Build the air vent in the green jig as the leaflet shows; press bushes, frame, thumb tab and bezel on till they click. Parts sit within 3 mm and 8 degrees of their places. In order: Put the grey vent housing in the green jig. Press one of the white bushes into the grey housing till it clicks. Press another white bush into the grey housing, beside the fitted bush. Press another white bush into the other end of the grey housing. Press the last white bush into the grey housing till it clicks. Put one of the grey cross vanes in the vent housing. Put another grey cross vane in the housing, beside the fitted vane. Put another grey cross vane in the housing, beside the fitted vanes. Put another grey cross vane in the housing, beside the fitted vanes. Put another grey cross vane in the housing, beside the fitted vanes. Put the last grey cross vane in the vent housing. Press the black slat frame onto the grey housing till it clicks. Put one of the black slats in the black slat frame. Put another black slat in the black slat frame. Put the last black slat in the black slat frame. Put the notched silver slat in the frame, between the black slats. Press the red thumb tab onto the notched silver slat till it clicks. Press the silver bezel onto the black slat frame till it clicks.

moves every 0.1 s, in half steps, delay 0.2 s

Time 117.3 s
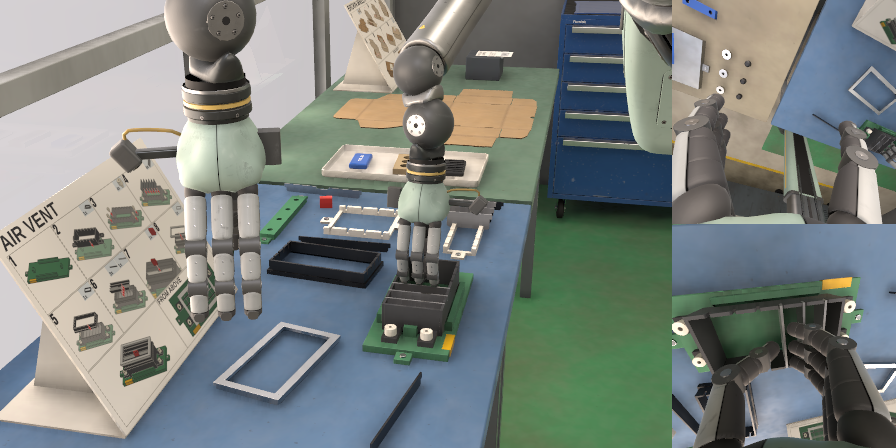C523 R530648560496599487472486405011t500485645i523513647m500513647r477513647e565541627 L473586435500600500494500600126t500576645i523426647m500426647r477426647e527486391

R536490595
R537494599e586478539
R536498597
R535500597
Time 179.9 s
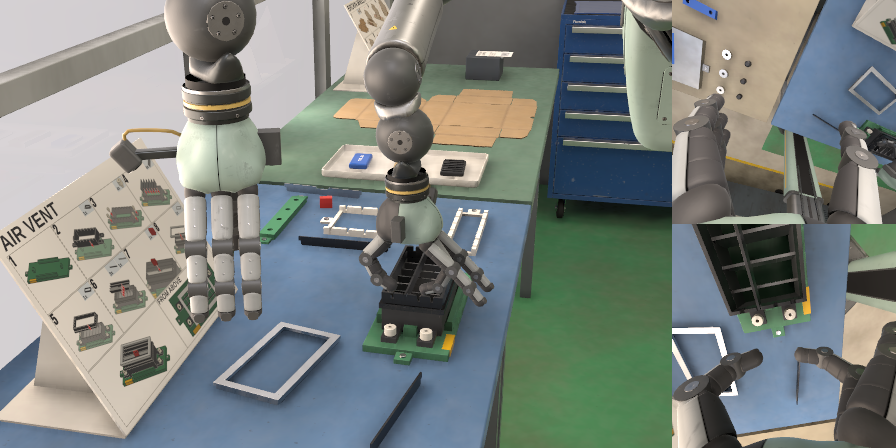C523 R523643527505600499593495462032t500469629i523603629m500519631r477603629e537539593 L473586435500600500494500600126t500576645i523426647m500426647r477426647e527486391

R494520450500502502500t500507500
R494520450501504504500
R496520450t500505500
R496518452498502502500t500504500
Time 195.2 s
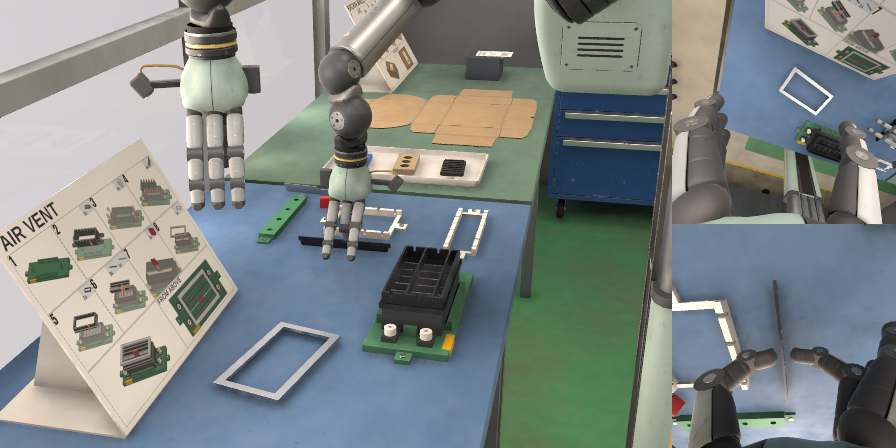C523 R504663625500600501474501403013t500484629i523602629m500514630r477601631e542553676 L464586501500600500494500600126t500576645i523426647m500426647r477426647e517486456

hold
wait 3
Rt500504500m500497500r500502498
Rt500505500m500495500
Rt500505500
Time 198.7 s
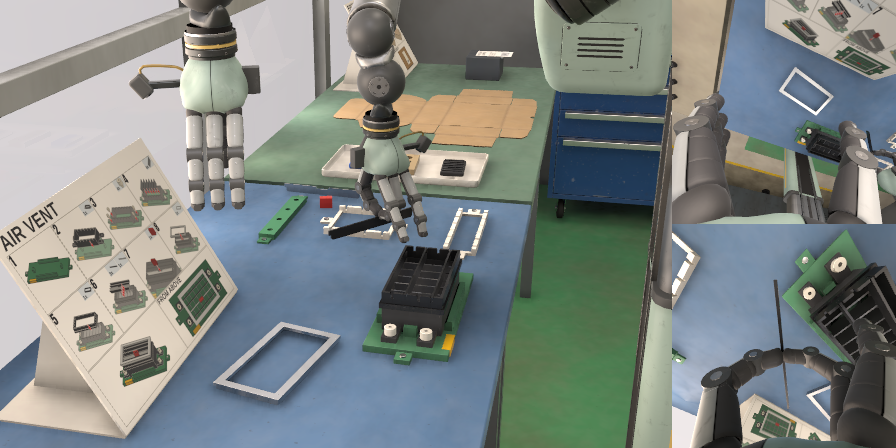C523 R516639590500600501561501420000t500491629i523582643m500506630r477592638e525536655 L464586501500600500494500600126t500576645i523426647m500426647r477426647e517486457

R528504431500446500500e483496428
R525510442498454498500
R520512457500466500500
R513516475500478500500
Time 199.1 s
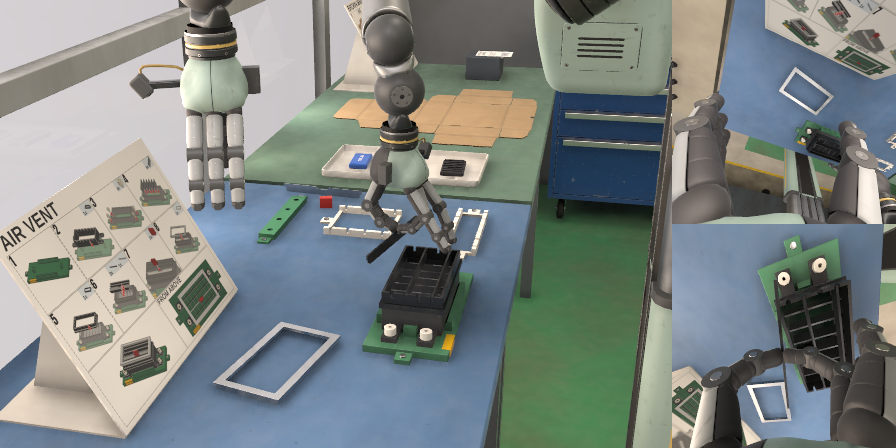C523 R522639573499600501589501455000t500491629i523582643m500506630r477592638e520536638 L464586501500600500494500600126t500576645i523426647m500426647r477426647e517486457

R508520490
R504518499498498500500
hold
hold
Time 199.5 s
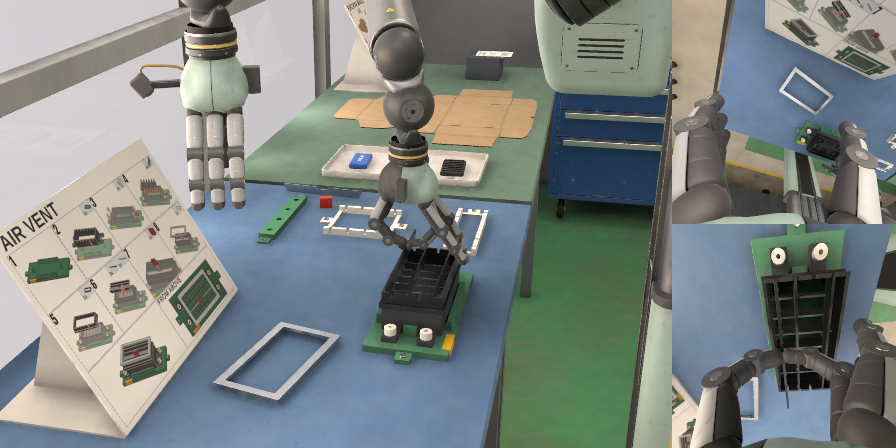C523 R525643566500600501596501472000t500491629i523582643m500506630r477592638e519538631 L464586501500600500494500600126t500576645i523426647m500426647r477426647e517486457

hold
R502500502
hold
R502506502
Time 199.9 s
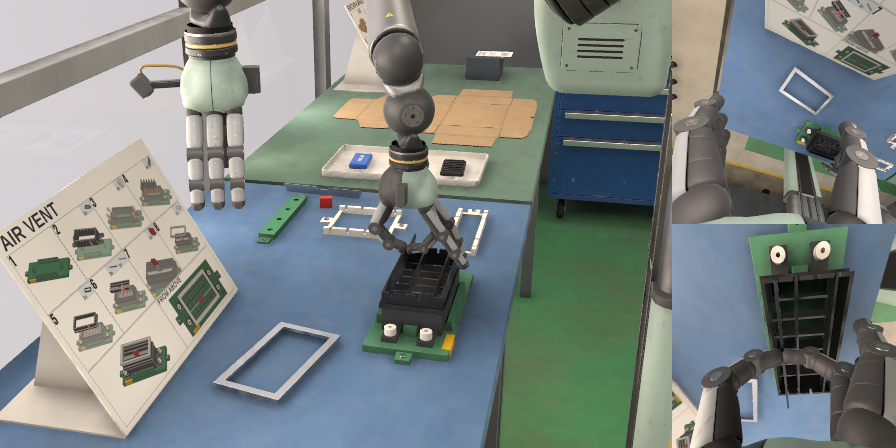C523 R525644566500600501596501472000t500491629i523582643m500506630r477592638e520539631 L464586501500600500494500600126t500576645i523426647m500426647r477426647e517486457

R502512502
R502512502
R502510502
R502508502
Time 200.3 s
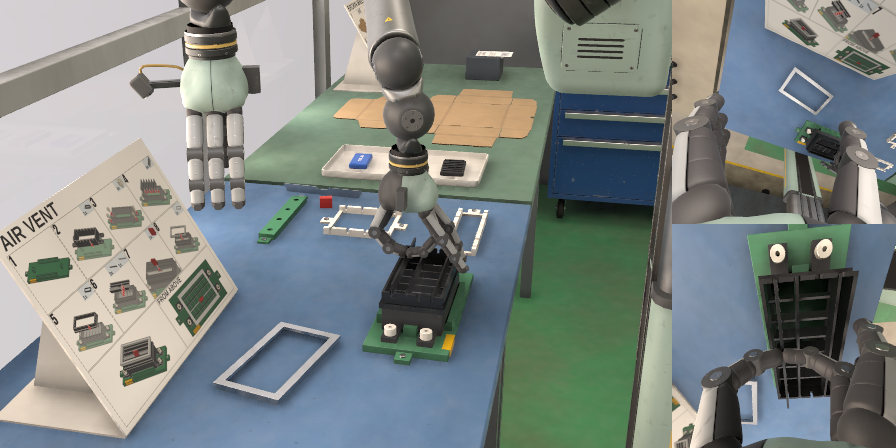C523 R525646566500600500596500472000t500491629i523582643m500506630r477592638e520540631 L464586501500600500494500600126t500576645i523426647m500426647r477426647e517486457

R504508501
R504508501
R502508502
R502504502
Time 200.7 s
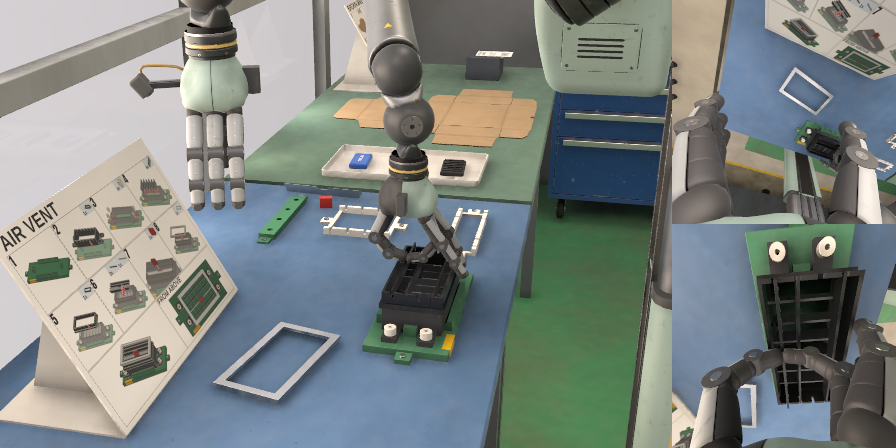C523 R525648566500600501596501472000t500491629i523582643m500506631r477592638e520542631 L464586501500600500494500600126t500576645i523426647m500426647r477426647e517486457

hold
hold
Rt500502499m500497498
Rt500500501m500499500
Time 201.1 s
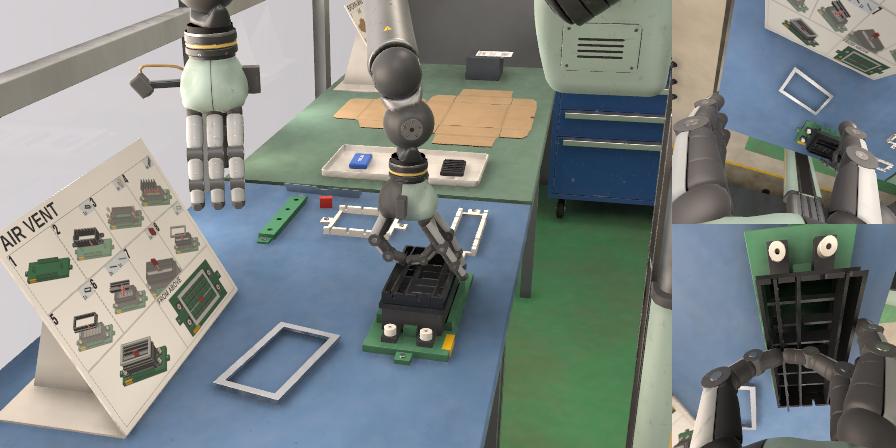C523 R525649567500600501596500472000t500491629i523583643m500506630r477592638e520542631 L464586501500600500494500600126t500576645i523426647m500426647r477426647e517486457

R502498502t500499500m500501500
hold
Rt500498500m500502500
Rt500498500m500502500
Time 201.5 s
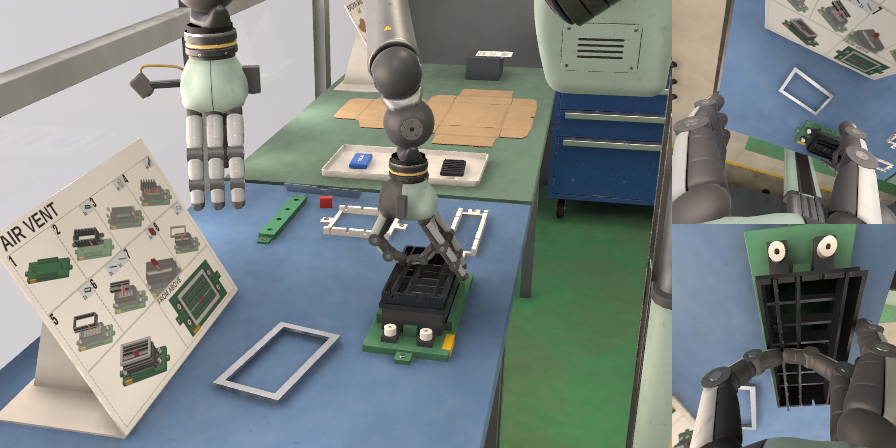C523 R525649567500600501596500472000t500490629i523583643m500506631r477592638e520542631 L464586501500600500494500600126t500576645i523426647m500426647r477426647e517486457

Rt500495500i500501499m500505500
Rt500495500i500509495m500507500r500506496
Ri500514491r500506495
Rt500496500i500513492r500508493
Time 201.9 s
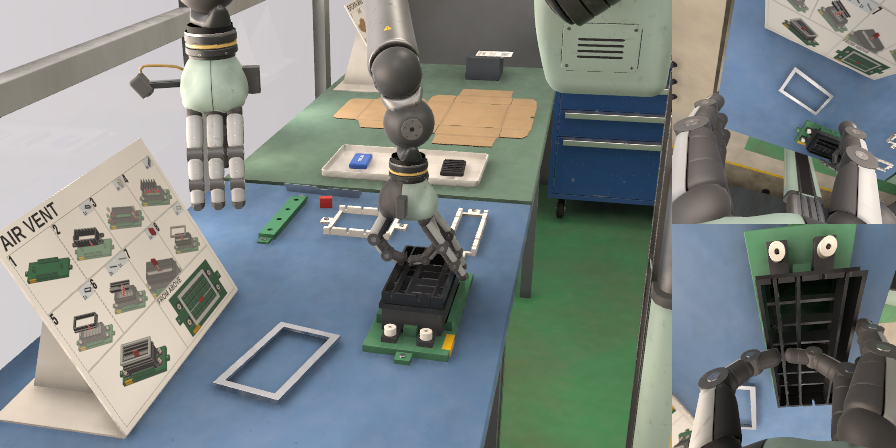C523 R525649567500600501596501472005t500487629i523583642m500509631r477592638e520542631 L464586501500600500494500600126t500576645i523426647m500426647r477426647e517486457

Ri500510492r500507494
Ri500507494
Rt500500501r500506495
Rt500501500
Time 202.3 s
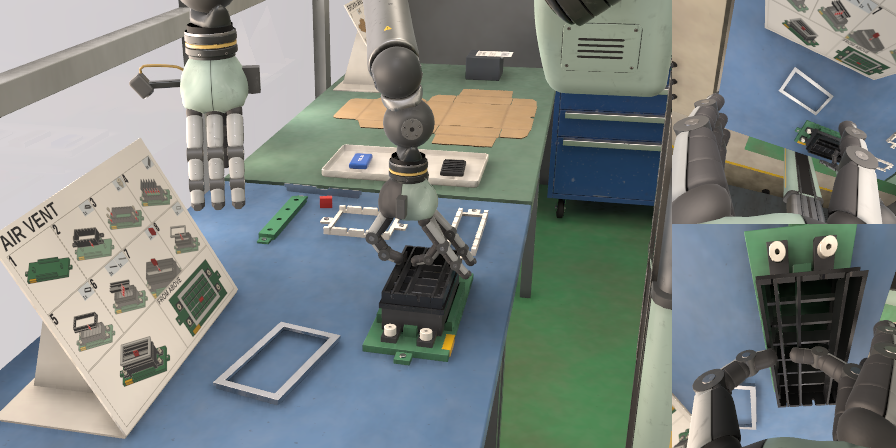C523 R525649567500600501596501472013t500483629i523598633m500514631r477597634e520542631 L464586501500600500494500600126t500576645i523426647m500426647r477426647e517486457

Ri500502499r500504496
hold
R502492502r500502498
R502480502r500504496
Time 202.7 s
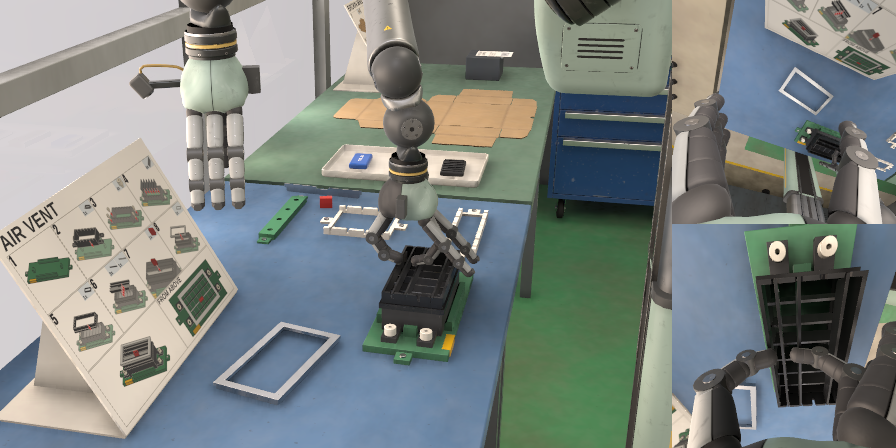C523 R525649567500600501596501472013t500484629i523603629m500514631r477601631e520542631 L464586501500600500494500600126t500576645i523426647m500426647r477426647e517486457

R500470512498504500500r500504496
R496468531500510500500
R489470555500520500500
R483478577500528500500
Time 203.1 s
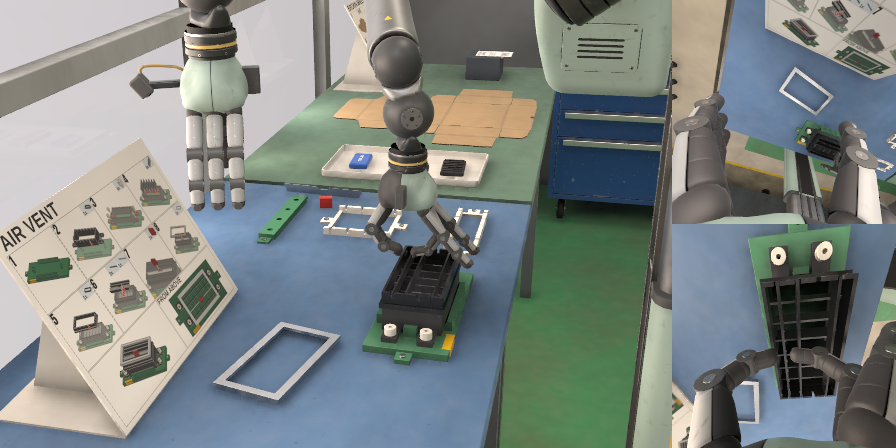C523 R524645568499600500595501470013t500484629i523603629m500514631r477600632e520540632 L464586501500600500494500600126t500576645i523426647m500426647r477426647e517486457

R479486594500532500500
R478492599500534500500e527484588
R480496598500536500500e532486587
R480500598500536500500e538492584
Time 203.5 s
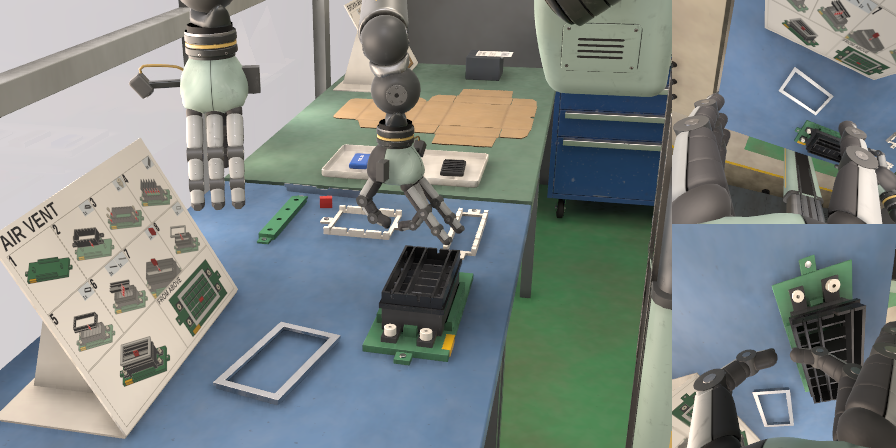C523 R520641586499600500587501450013t500484629i523603629m500514631r477599632e523536649 L464586501500600500494500600126t500576645i523426647m500426647r477426647e517486457

R478504601500536500500e541490579
R478504599500536500500e544492575
R478506599500536500500
R478508599500536500500
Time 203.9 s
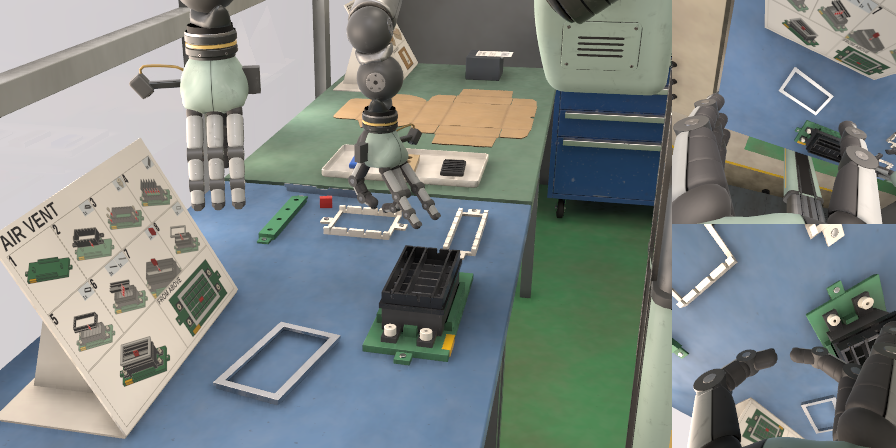C523 R515641608500600500570500428013t500484629i523603629m500514631r477599632e531533668 L464586501500600500494500600126t500576645i523426647m500426647r477426647e517486456

R478510599500536500500
R479510594500534500500
R478512599502534500500
R476512599502536500500
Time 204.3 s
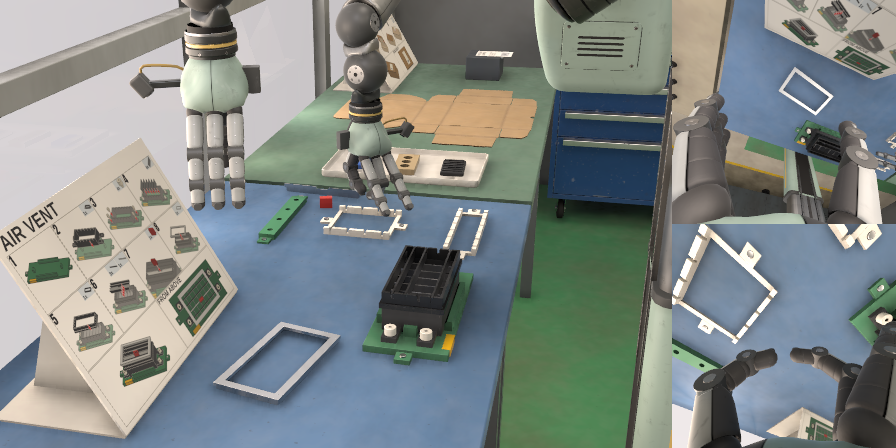C523 R510643630500600500547500412013t500484629i523603629m500514631r477599632e543533682 L464586501500600500494500600126t500576645i523426647m500426647r477426647e517486456

R477512597500536502500e532498528
R477514597500536502500
R478514599500536500500
R477516597500534500500
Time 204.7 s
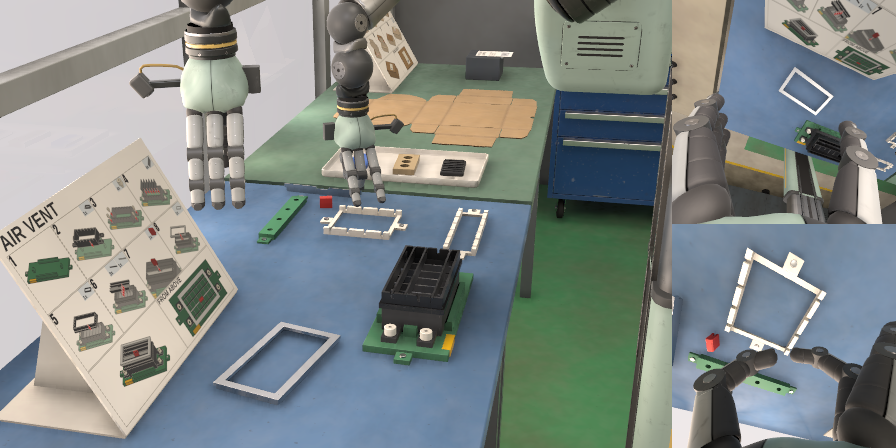C523 R505646651500600501522501402013t500484629i523603629m500514631r477599632e552534691 L464586501500600500494500600126t500576645i523426647m500426647r477426647e517486456

R477516597500534502500
R477518597500536502500
R478518592502534500500
R479518586502532500500
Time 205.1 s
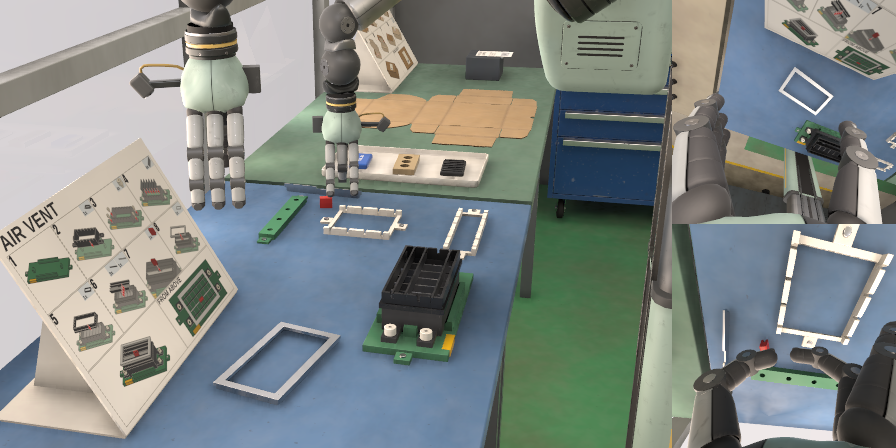C523 R501649671500600500498500400013t500484629i523603629m500514631r477599632e558535695 L464586501500600500494500600126t500576645i523426647m500426647r477426647e517486456

R484518571500526502500
R486516560500522502500
R493514544500516500500
R496512529500510500500
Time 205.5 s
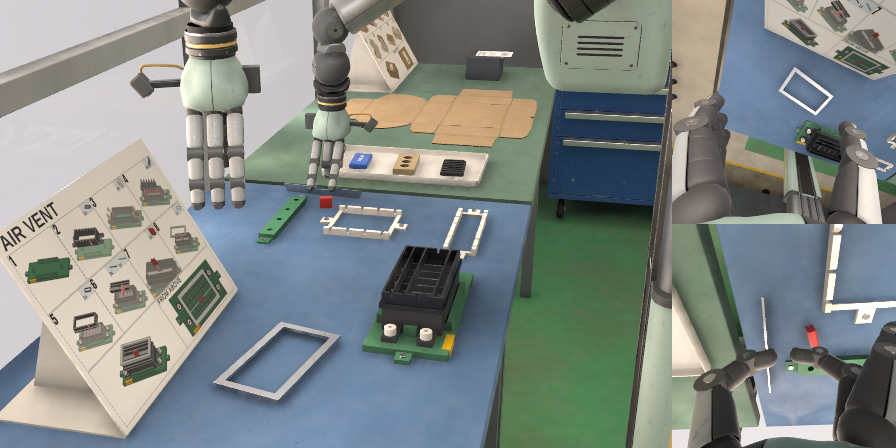C523 R496654691500600501473500404013t500484629i523603629m500514631r477599632e558539694 L464586501500600500494500600126t500576645i523426647m500426647r477426647e517486456

R499510516502506502500
Re489498494
hold
hold
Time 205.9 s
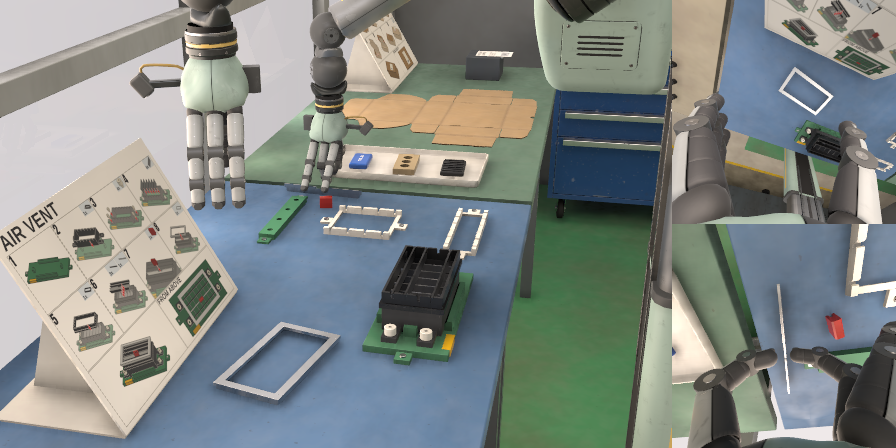C523 R495657697500600501466501406013t500484629i523603629m500514631r477599632e557542693 L464586501500600500494500600126t500576645i523426647m500426647r477426647e517486456

R502498500500500500500
hold
hold
R502508500
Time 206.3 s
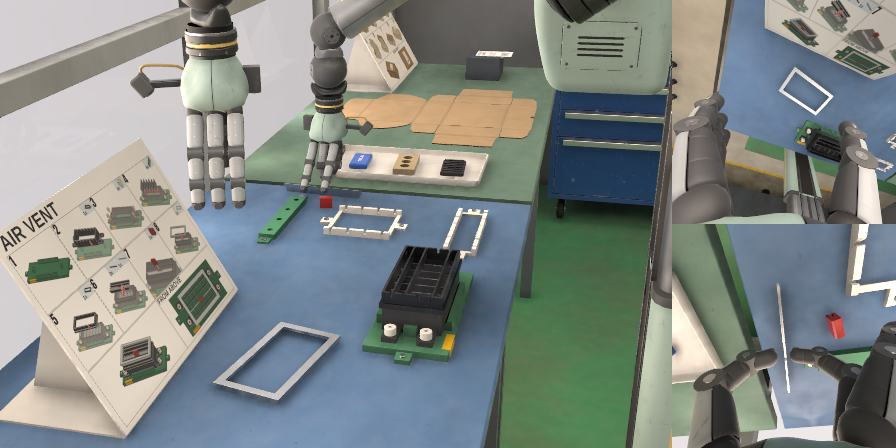C523 R495657697500600501466501406013t500484629i523603629m500514631r477599632e556541693 L464586501500600500494500600126t500576645i523426647m500426647r477426647e517486456

R504518497
R504524497
R502526500
R502522500
